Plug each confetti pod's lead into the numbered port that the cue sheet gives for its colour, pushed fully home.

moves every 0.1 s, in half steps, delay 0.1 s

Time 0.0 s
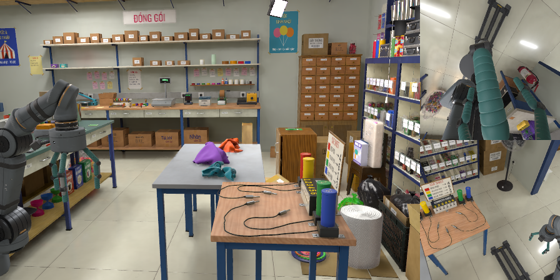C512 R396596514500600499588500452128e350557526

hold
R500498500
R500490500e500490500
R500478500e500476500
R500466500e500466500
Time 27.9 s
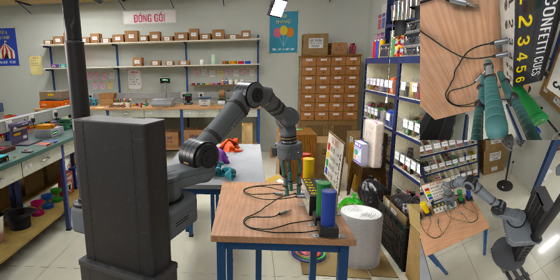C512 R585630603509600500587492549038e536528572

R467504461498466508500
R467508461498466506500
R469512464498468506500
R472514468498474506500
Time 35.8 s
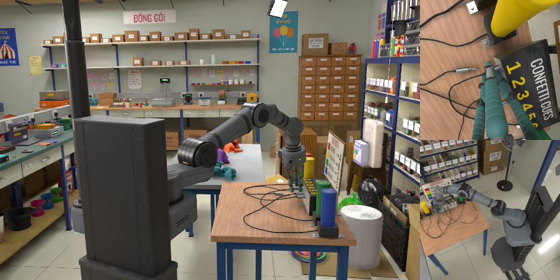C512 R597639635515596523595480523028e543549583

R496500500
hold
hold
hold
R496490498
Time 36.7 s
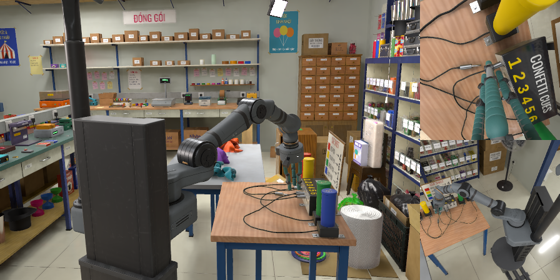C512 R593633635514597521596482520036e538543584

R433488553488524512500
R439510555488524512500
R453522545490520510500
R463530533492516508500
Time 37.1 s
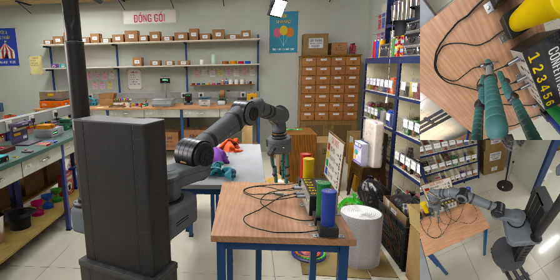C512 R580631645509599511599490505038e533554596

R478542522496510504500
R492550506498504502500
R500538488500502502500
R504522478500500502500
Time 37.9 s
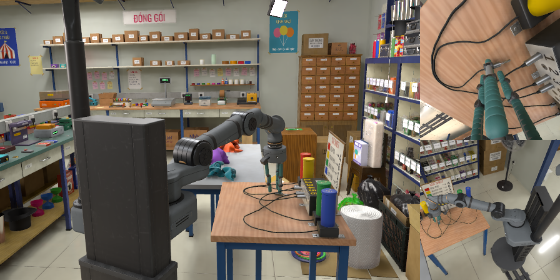C512 R577642645506600507600494499038e533558597

hold
hold
hold
R502504500
R504510498
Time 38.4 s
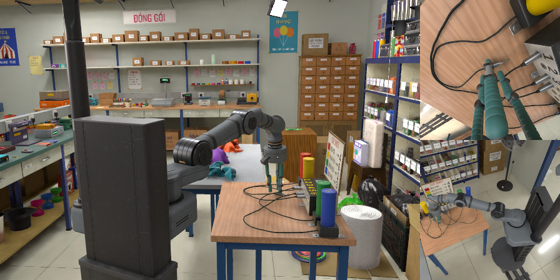C512 R577642645506600507600494499038e533557597

R504516498
R504520500498500500492
R502516502
R500512502
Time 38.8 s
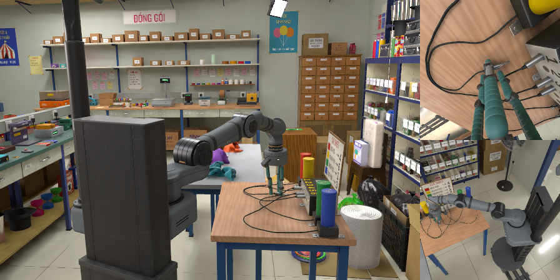C512 R578646644506600506600494499034e534561597

hold
hold
hold
R500500500500500500479
hold
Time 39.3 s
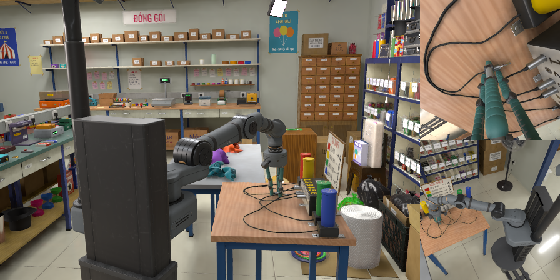C512 R578647644506600506600494499030e534562598

hold
hold
hold
hold
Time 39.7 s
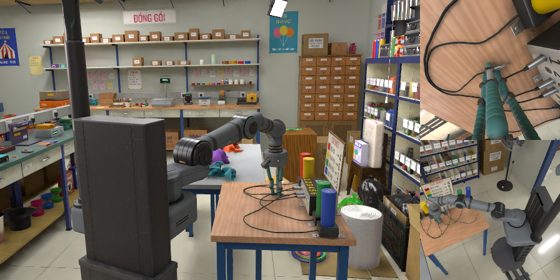C512 R578647644506600506600494499021e534562598

hold
hold
hold
hold
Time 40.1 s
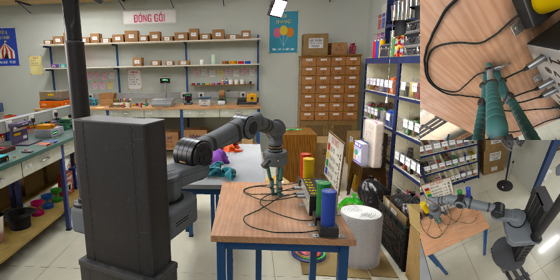C512 R578647644506600506600494499020e534562598

R500490500
R500474500
R500450496500496500500
R500434488498492500500
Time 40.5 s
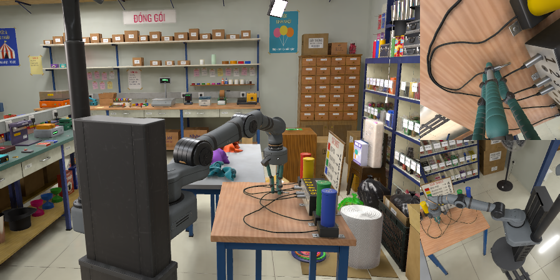C512 R578643644506600506600494499020e534561597

R501442460496490502500e492440480
R503460430496488502500
R503476410496488502500
R504488398496486502500
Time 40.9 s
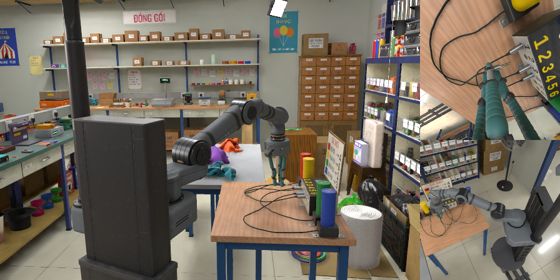C512 R578632634505600505600494508020e533547592

R504498394494486502500
R502500394494486502500
R504500392494486502500
R506502394494486504500
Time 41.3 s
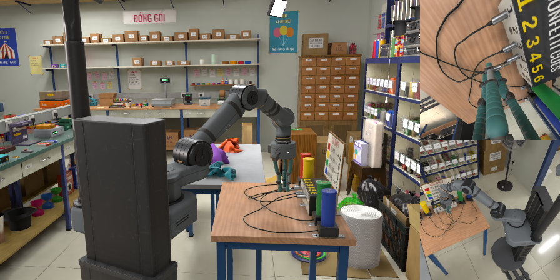C512 R579631611505600503598495519020e533532580

R509514412494488504500
R513530438496490502500
R513532466
R510524488498498500500
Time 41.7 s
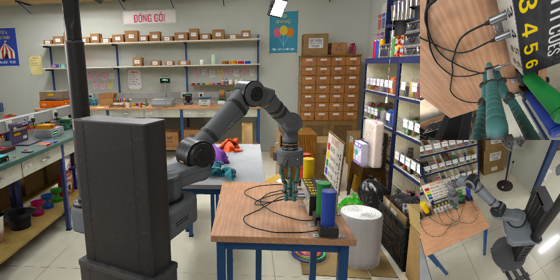C512 R581635594503600500596497527020e536528570

R506514498
R502506500
hold
hold
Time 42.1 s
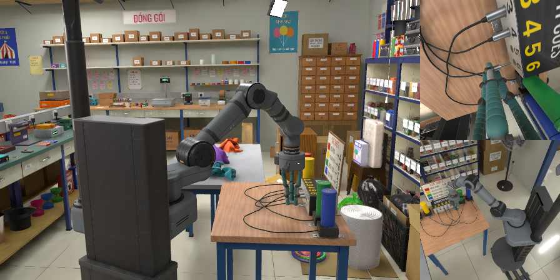C512 R583638593503600500596497528020e538530570

hold
R504500500500500498500
R506500500500502496500
R510500498
R514500498500500498500
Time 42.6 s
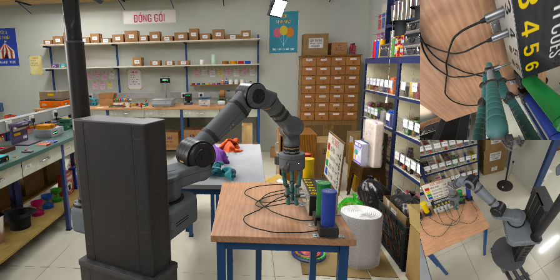C512 R583638593504600500596496527020e538530570

R518500498500500498500
R520500496500500496500
R518502496498500490500
R516502498498500486500
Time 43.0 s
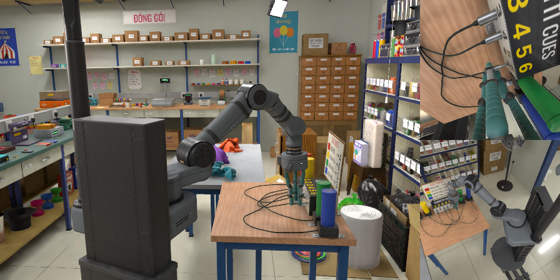C512 R587638593506600499596494527020e539531570

R526498494498500488500
R540498491500500490500
R554498487
R554500485500500490500
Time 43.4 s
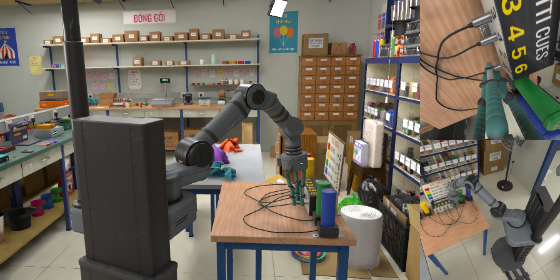C512 R589638592511599499596490527020e539531570

R554500485498500490500
R546500485498500490500
R546502483
R544502485
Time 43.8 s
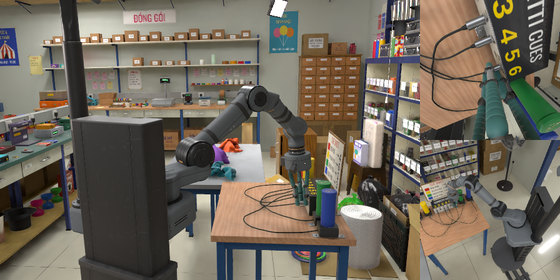C512 R592638592511599499595490528020e541533570

R534502489500502490500
R524502494500502494500
R516502498500502496500
R510502500500502498510
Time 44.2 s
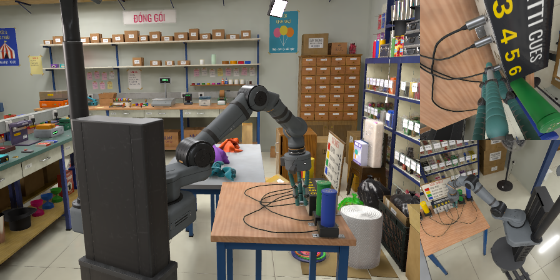C512 R592638592511599499595489528020e540532570

R508502500500502498504
hold
hold
R502500502500500500503
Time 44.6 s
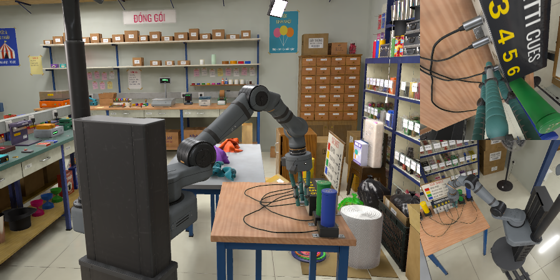C512 R593638592512599499596489526024e540532570

R496500500
R492500500
hold
R496500500
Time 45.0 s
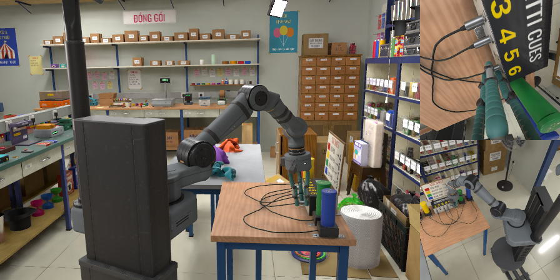C512 R592638592512599499596489527027e539531570

hold
hold
R496492502
R492478502500500500507
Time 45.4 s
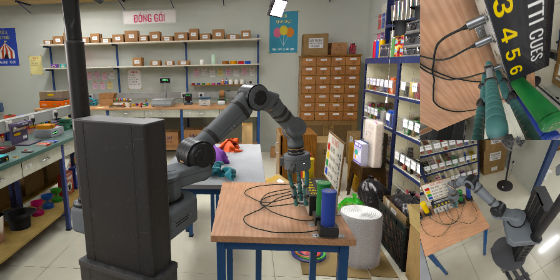C512 R591638592512599499596489527027e539531570

R482458502
R474442502500500500540
R464430503498498500538
R458422505
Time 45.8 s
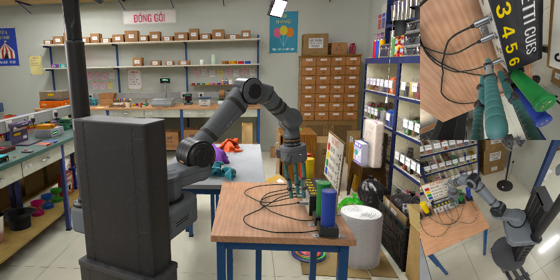C512 R587627592512599499596488527044e534525569

R454418507
R452422505
R458434503
R468448504
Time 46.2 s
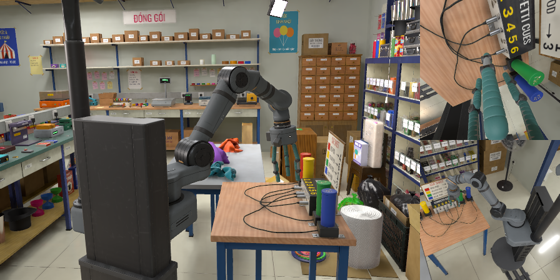C512 R576608594513599499595488527070e520514565

R478466504
R488480502
R494490500
hold
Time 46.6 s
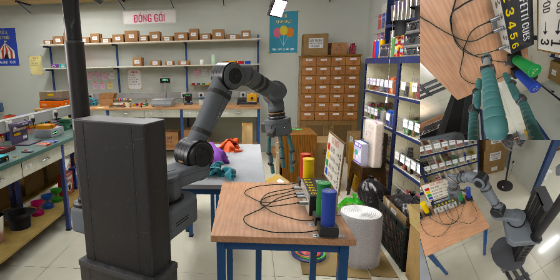C512 R573603594512599498595488527070e517512564

hold
hold
hold
hold
